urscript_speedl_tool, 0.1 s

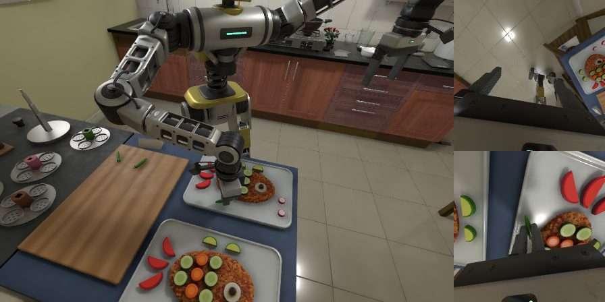R 19 519 344, -1 100 0, -24 -1 97, 10. L 470 235 592, 0 100 0, -91 0 -43, 110. Base. Camera 1357, 3 68 73, 100 -5 0

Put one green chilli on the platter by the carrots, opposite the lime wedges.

speedl(in_tool([-0.001, -0.002, 0.039, 0.00, 0.00, 0.00]), a=5) # right
rq_move(236) # right
speedl(in_tool([0.000, 0.000, 0.000, 0.00, 0.00, 0.00]), a=5) # left
rq_move(0) # left
set_base([0.000, 0.000, 0.00])
